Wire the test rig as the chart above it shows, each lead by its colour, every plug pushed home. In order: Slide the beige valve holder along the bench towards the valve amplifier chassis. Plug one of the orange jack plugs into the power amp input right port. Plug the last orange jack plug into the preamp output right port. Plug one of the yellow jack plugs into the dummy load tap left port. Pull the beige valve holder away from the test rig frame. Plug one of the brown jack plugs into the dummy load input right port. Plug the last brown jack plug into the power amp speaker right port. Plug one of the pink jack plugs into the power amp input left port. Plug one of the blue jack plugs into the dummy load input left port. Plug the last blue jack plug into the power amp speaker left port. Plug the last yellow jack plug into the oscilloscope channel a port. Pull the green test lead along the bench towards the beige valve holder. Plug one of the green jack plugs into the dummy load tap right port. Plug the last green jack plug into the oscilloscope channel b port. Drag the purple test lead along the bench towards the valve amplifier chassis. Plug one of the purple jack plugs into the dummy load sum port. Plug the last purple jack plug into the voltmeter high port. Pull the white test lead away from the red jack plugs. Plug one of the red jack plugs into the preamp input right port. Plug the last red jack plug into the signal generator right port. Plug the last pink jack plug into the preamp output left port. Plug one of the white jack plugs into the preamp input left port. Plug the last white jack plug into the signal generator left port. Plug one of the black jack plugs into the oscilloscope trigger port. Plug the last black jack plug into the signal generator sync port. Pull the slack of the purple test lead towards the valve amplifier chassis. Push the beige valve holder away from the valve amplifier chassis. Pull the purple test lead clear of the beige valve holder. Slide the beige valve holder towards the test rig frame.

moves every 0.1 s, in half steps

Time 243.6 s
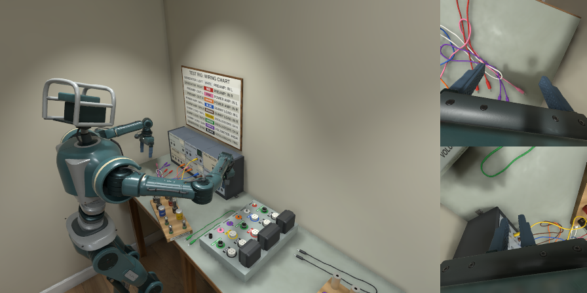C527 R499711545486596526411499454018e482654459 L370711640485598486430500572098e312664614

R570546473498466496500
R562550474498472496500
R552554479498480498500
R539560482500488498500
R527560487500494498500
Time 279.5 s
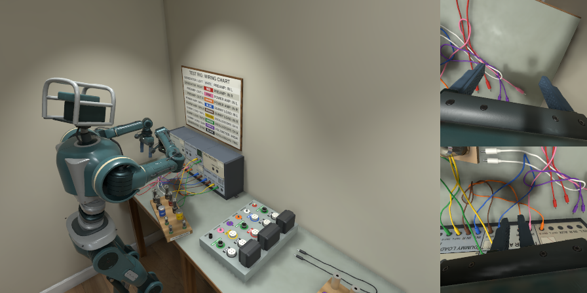C527 R420704602513598516421500561016e444658524 L370711640485598486430500572098e312664614

R467558507e477518508
R474558506
R476560506
R476560506
R476556504
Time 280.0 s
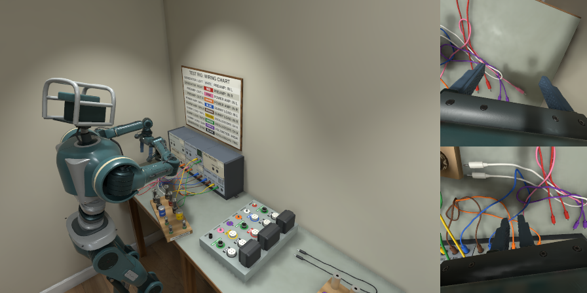C527 R412721603512598516421500561016e437665526 L370711640485598486430500572098e312664614

R480552504
R484540503
R490526503
hold
R500502500
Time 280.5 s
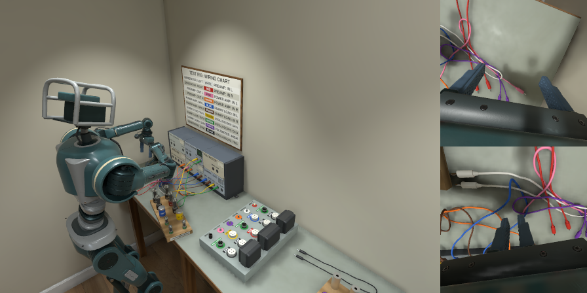C527 R409729604512598516421500561016e432669526 L370711640485598486430500572098e312664614

hold
hold
R502506502504494496500
R505514506509488493500
R505522510515482491500
R505528510519478488500
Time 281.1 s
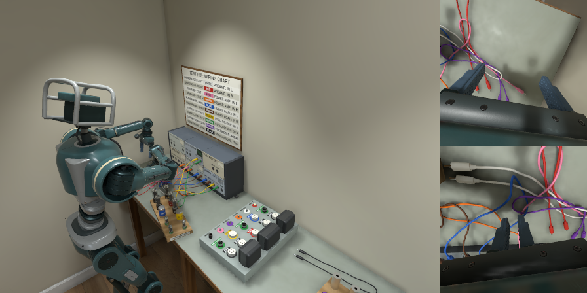C527 R410731605515596524416500554016e434671525 L370711640485598486430500572098e312664614

R505530510519478488500
R503528508517480490500
R502526504512486495500
R500526502506494499500
R500526502502498500500e496506498
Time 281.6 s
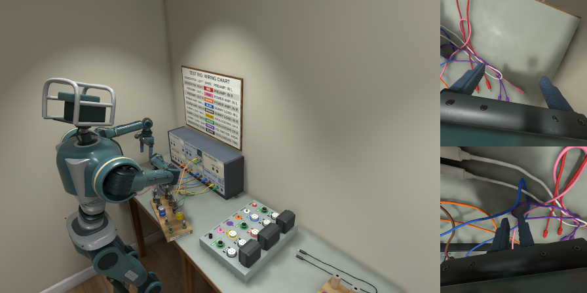C527 R411739607517591538409500541016e437676521 L370711640485598486430500572098e312664614

R500524500
R500518500
R500514500
hold
R500502500
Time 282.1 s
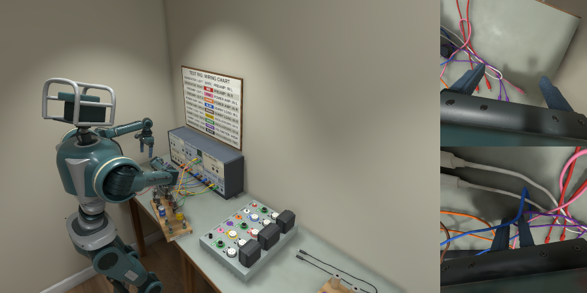C527 R411744607517591538409500541016e435677521 L370711640485598486430500572098e312664614

R500500500500500500484
hold
hold
hold
hold
hold
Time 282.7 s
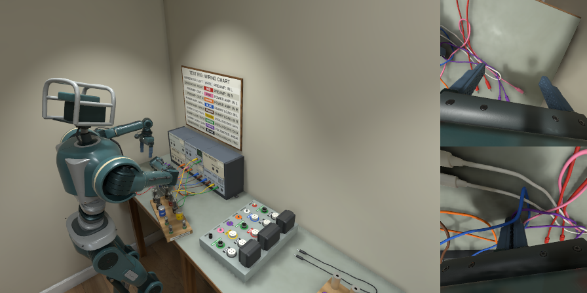C527 R411744607517591538409500541003e435677521 L370711640485598486430500572098e312664614

R502492500500502500500
R504482500498504500500
R508470499498506502500
R512460499496506502500
R517460490494510503500
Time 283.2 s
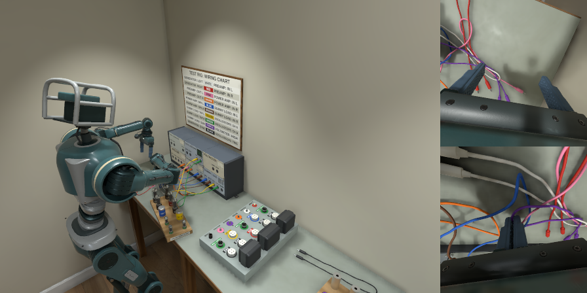C527 R413738607518592536410500544003e437674521 L370711640485598486430500572098e312664614

R518464480494512503500
R521474466494516503500
R526480457494518503500e537490483
R528484455492518505500
R528486455492518505500
